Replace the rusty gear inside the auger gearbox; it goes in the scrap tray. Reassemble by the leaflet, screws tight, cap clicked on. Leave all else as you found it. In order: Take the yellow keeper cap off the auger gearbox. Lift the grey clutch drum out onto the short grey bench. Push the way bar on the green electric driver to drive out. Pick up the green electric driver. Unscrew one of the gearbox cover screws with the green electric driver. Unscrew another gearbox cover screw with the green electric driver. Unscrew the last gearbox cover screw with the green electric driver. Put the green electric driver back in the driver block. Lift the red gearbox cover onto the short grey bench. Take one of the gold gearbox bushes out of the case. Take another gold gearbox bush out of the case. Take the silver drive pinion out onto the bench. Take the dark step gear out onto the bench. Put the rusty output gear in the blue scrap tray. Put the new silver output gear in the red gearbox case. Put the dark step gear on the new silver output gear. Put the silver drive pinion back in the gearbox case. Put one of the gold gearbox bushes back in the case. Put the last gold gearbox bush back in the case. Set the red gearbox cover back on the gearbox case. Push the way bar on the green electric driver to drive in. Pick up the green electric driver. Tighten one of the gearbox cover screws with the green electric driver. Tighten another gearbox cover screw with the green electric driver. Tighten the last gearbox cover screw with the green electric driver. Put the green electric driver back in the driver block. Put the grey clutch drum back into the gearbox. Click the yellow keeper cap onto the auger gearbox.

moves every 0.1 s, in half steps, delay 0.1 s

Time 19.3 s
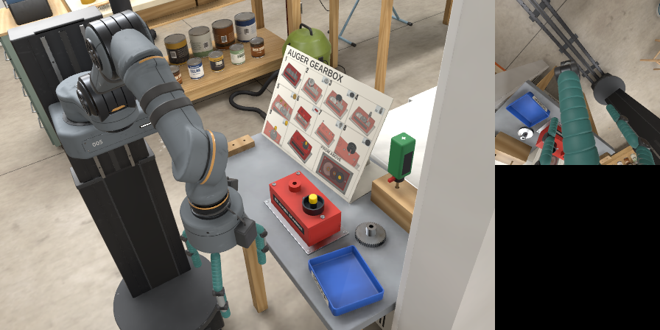C540 R473667370501600500412500453128e442568413

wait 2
R502500502500496500500
R506502508500492500500
R511502513500486500500
R515504519500480500500
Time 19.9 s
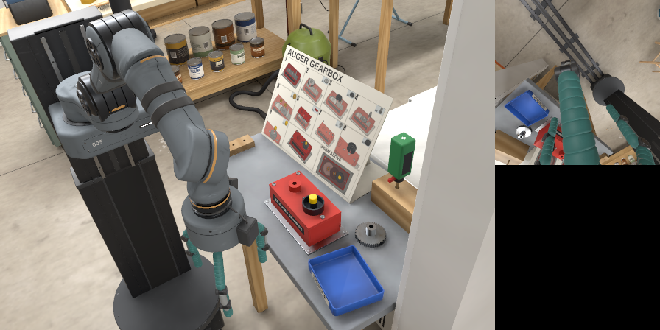C540 R474667371501600500414500450128e442568414

R517504525500476500500e502496506
R520504529500470500500e500494506
R518506535500466500500e501494510
R520506541500462500500e503492514
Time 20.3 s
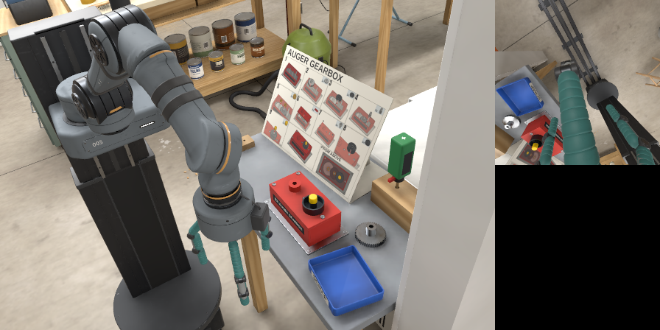C540 R478668377500600500426500433128e443567416

R521508549500458500500e503492516
R519508555502454500500e501492520
R513508559502450500500e497492522
R512506563502448500500e493492524
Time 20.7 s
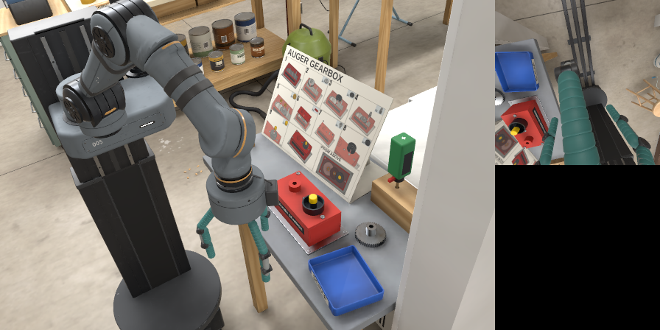C540 R482670388500600499452500412128e444565420

R508508570502446500500e493492526
R502508574502444500500e490490531
R496508576500444500500e486490533
R490508579502444500500e484494531
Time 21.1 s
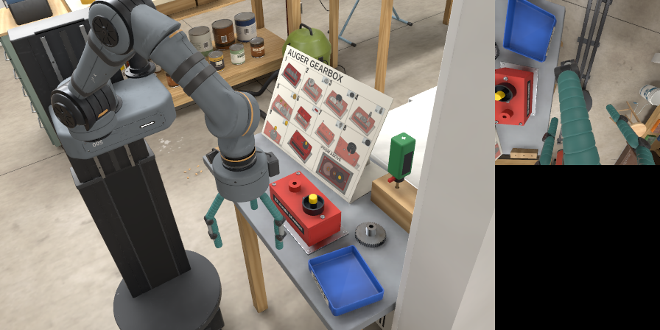C540 R483671402500600499487500401128e442563426

R484508581502442500500e482490535
R480508581502444500500e480488537
R476508579502446502500e478494535
R472506578502446502500e474494535
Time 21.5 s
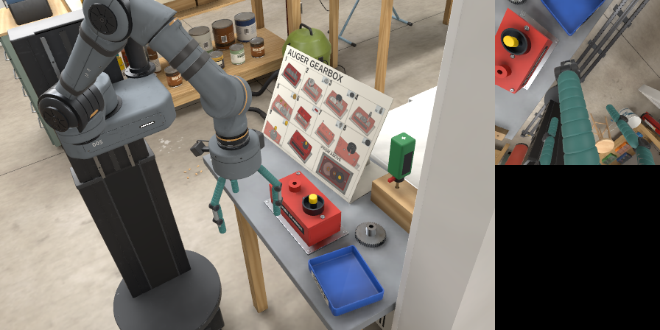C540 R479673421500600499535499406128e438560434

R466506574502448500500e474490535
R466506570502452500500e474490533
R465506564502456502500e474498530
R465506558502458502500e475496527
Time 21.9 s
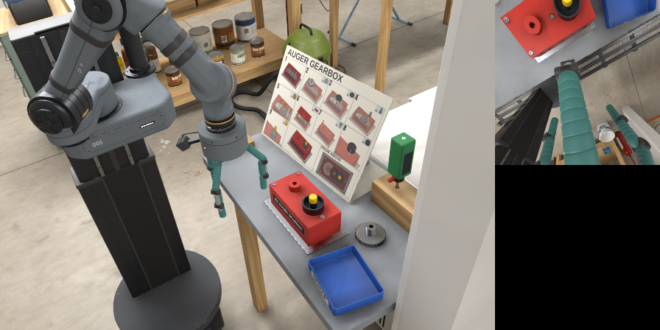C540 R472675437500600499568499427128e432558442

R465504552504462502500e479494523
R469504548502466502500
R474504539502472500500e479498521
R478502533502478500500e483498515
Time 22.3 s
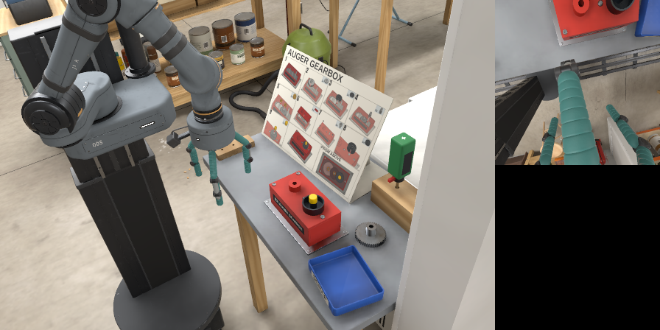C540 R465676448500600499586499449128e427557448

R477502525502482500500e489496511
R487502517502486502500e488498507
R495500510500492502500e494500506
hold
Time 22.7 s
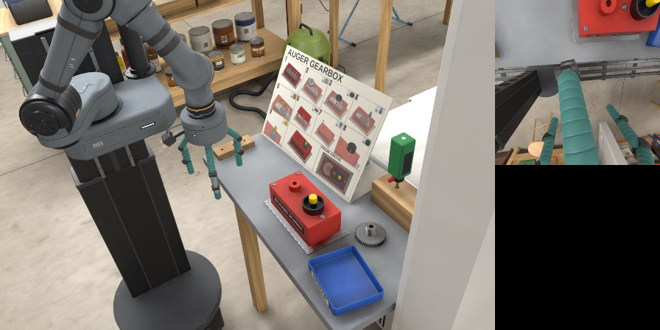C540 R461676453500600500592500460128e424557451

hold
R502500500502500500500
hold
R500500500
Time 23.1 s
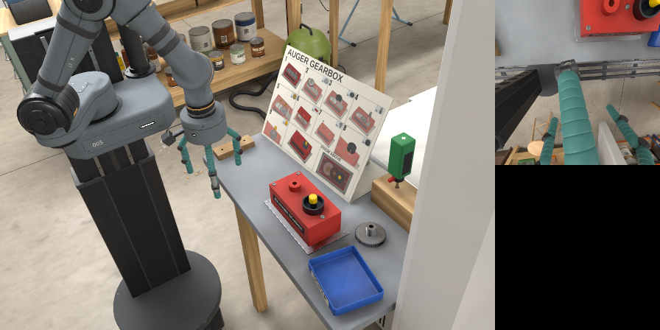C540 R461676454500600500592500461128e424557452

B503500504
B510500512
B518500522
B527499532
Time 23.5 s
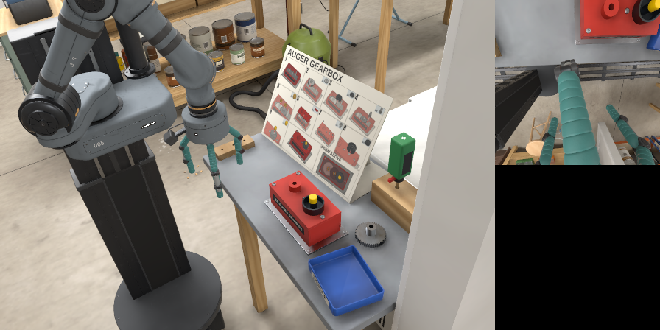C540 R463676454500600500593500463128e425557451

B535498542
B542497550
B549495558
B555492564
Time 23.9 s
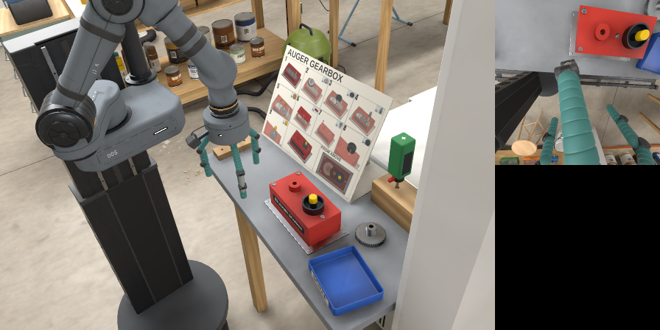C540 R474676451500600500596500474128e438557444

B559488570
B562485574
B565481576
B565475578
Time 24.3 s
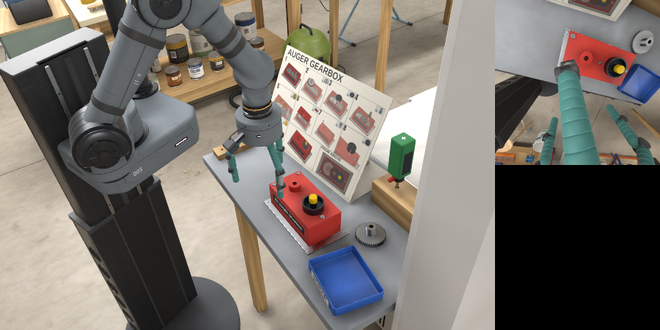C540 R494676447500600500600500497128e458557433

B563472578
B560470577
B556467574
B550466570
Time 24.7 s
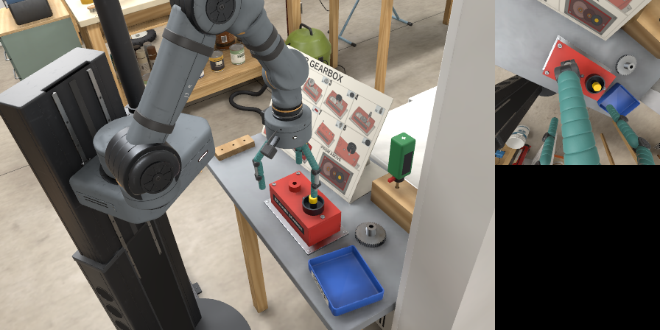C540 R509676443500600500598500521128e477557422

B544466565
B538468559
B532471552
B525475543
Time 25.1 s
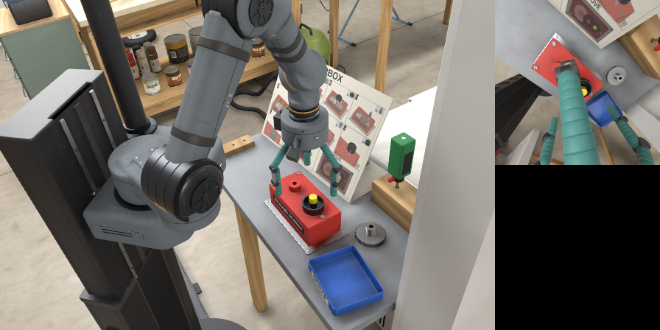C540 R516676440500600500592500539128e491557413

B518479534
B512485524
B508492514
hold
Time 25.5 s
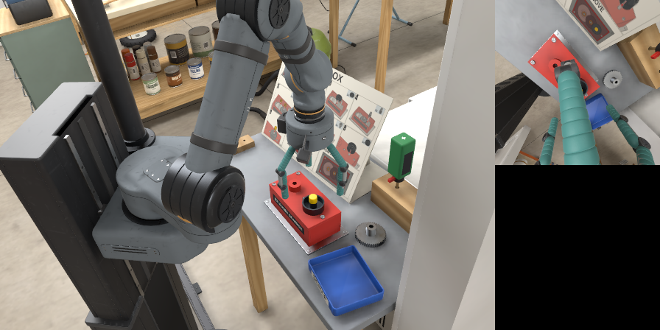C540 R518676439500600500588500547128e496557410

hold
hold
hold
hold
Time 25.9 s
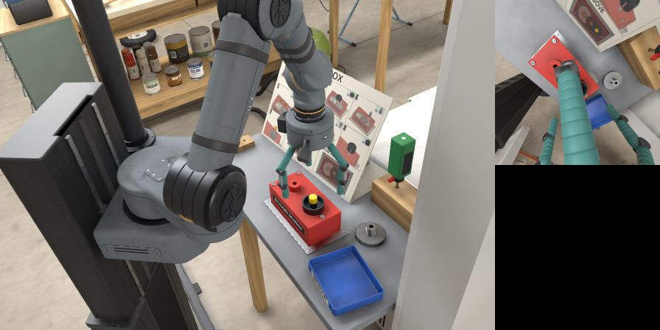C540 R518676440500600500588500548128e497557409

hold
hold
hold
R502522496500500500460
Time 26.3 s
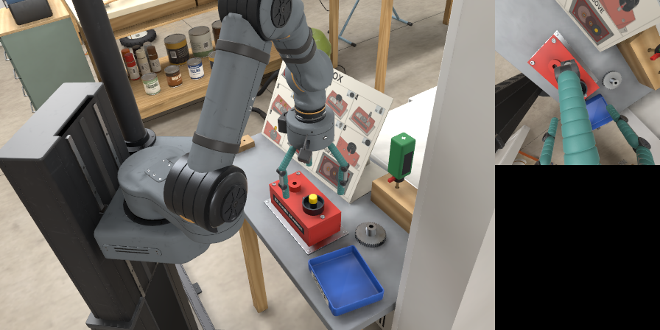C540 R518676439500600500588500548128e497557409

R506542492500502500460
R506542494500504500460
R502530498500502500460
R500516500500500500460
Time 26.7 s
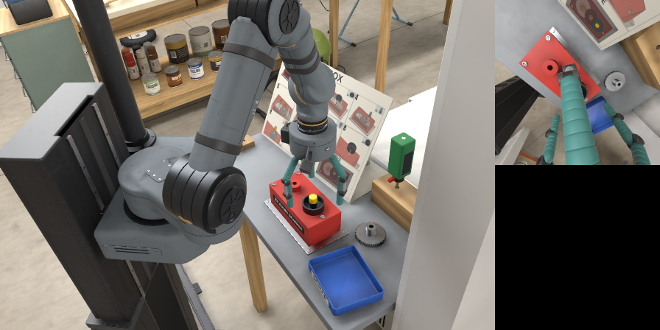C540 R519684438500600500589500546112e500560412

R500504500500500498460
R500500500500500498460
R500500500500500500460
R500500500500500500460
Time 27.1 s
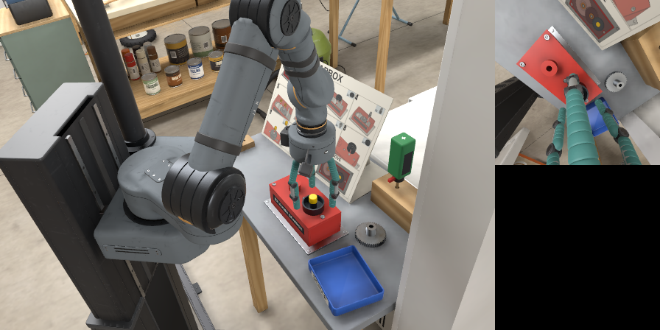C540 R519685438500600500589500546076e500562413

R500500500500500500461
R500500500
hold
hold
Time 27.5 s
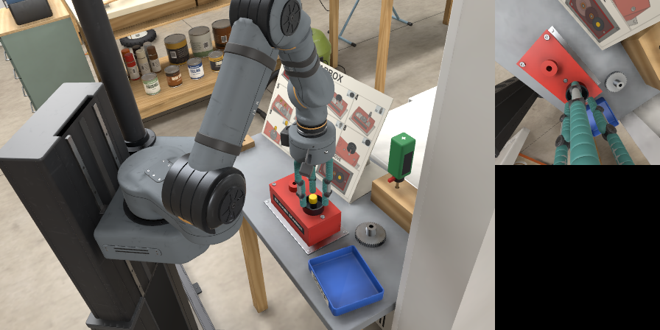C540 R519685438500600500589500546040e500562413

hold
R500500500500500500468
hold
hold
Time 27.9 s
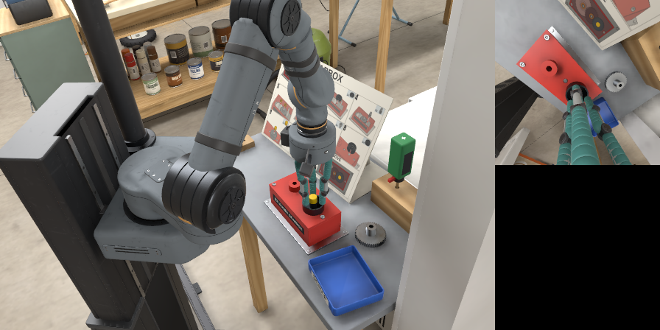C540 R519685438500600500589500546026e500562413

hold
hold
hold
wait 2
R502492502
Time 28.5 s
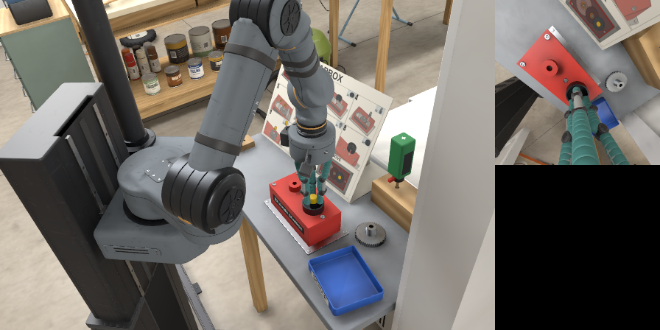C540 R519685438500600500589500546019e500562413

R502482502
R500464500
R496458500
R480472499
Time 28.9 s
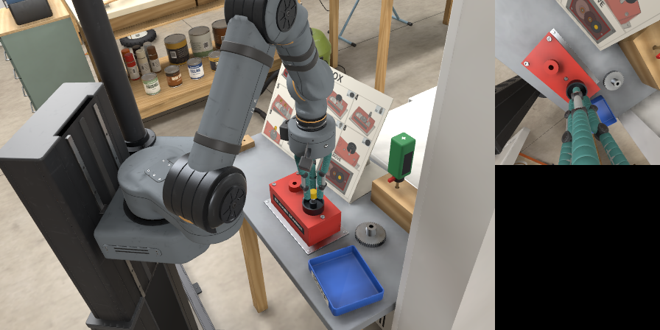C540 R519680439500600500589500546019e499559411

R462494504
R439518511
R419534518
R411544529
